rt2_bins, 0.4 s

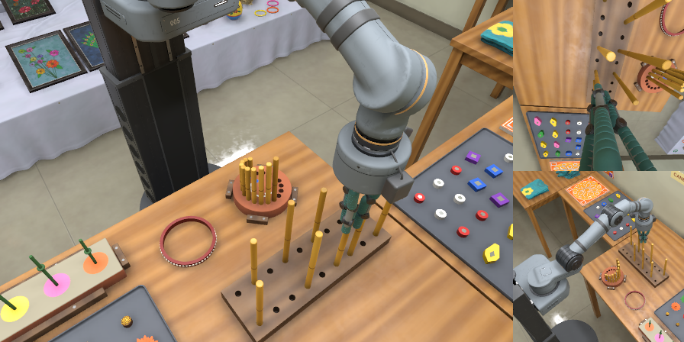R 710 -58 187, 1 0 -100, -71 -70 0, 11. Base. Camera 879 -428 752, -49 44 -75, 67 74 -1

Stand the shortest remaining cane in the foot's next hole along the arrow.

0 125 130 171 128 128 128 241 128 128 128
